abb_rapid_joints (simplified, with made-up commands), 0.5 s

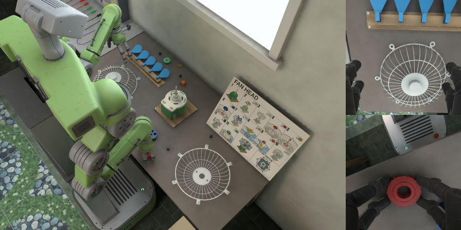R joints -9 -56 25 133 135 127 74, 190 -178 15, 0 1 -100, 35 94 1, 40, tips 19 -28 146, 18 27 147, -18 28 146, -18 -29 146. L joints 20 -33 96 54 72 -162 142, 420 322 167, 0 0 -100, 0 -100 0, 126, tips 18 74 147, 18 -74 147, -18 -74 147, -18 74 147. Torso joints 729. Base. Camera -127 -734 1350, 35 40 -84, 75 -66 0
T_ROB_R: MoveAbsJ [-9.0,-56.2,25.2,132.9,135.4,127.0,74.2], v10, fine, tool0;
T_ROB_R: g_MoveTo 39.6;
T_ROB_R: Set_thumb [18.5,-28.2,146.4];
T_ROB_R: Set_index [18.4,27.4,146.5];
T_ROB_R: Set_middle [-18.4,28.0,146.2];
T_ROB_R: Set_ring [-18.4,-29.1,146.0];
T_ROB_L: MoveAbsJ [20.1,-33.2,96.2,54.5,72.1,-161.7,142.0], v10, fine, tool0;
T_ROB_L: g_MoveTo 126.1;
T_ROB_L: Set_thumb [18.4,74.0,146.6];
T_ROB_L: Set_index [18.4,-74.1,146.5];
T_ROB_L: Set_middle [-18.4,-74.1,146.5];
T_ROB_L: Set_ring [-18.4,74.1,146.5];
Set_torso [728.8];
Set_base [0.0,0.0,0.0];

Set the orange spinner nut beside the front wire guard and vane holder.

T_ROB_R: MoveAbsJ [-10.7,-59.0,33.4,133.9,127.7,138.4,68.3], v80, fine, tool0;
T_ROB_R: g_MoveTo 40.3;
T_ROB_R: Set_thumb [18.5,-28.6,146.4];
T_ROB_R: Set_index [18.4,27.7,146.5];
T_ROB_R: Set_middle [-18.4,28.2,146.2];
T_ROB_R: Set_ring [-18.4,-28.6,146.1];
